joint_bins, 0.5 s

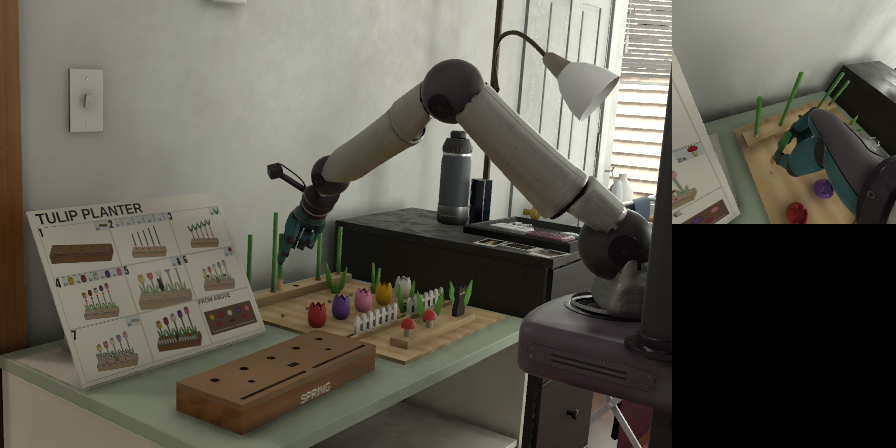R joints -32 50 -41 81 18 20 55, 729 30 135, 28 23 -93, 65 -76 0, 0, tips 15 37 124, 16 56 125, 7 45 62, -10 43 56, -22 41 51. Torso joints 612. Base. Camera -331 1245 495, 60 -78 -17, -79 -61 5

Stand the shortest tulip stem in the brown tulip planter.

54 129 91 150 122 141 172 0 128 128 128 128 128 128 128 128 128 128 128 128 128 128 128 128 128 128 128
